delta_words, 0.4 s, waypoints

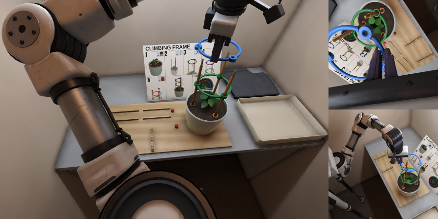R 142 234 377, 5 99 12, -39 13 -91, 6. Camera 1462, 0 78 62, 100 0 0

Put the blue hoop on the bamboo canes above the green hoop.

R right 17 down 16 near 1 tipaway 0 close 6
